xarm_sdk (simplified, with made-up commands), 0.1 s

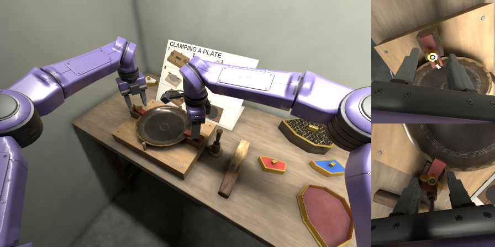R 523 -5 120, 0 0 -100, 99 17 0, 48. L 645 225 122, 0 0 -100, 53 -85 0, 48. Base. Head 3 46. Camera 131 4 552, 70 3 -72, 5 -100 0
right.set_servo_cartesian([522.8, -5.0, 120.4, -179.9, 0.0, 99.6])
right.set_gripper_position(431)
left.set_servo_cartesian([645.5, 225.4, 122.0, -180.0, -0.3, 31.8])
left.set_gripper_position(438)
base.move(0.0, 0.0, 0.0)
head.move(2.8, 45.8)

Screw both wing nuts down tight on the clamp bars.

right.set_servo_cartesian([523.1, -5.2, 120.4, -179.9, 0.0, 137.6])
left.set_servo_cartesian([645.7, 225.4, 122.3, -180.1, -0.1, 69.8])
base.move(0.1, 0.0, 0.0)
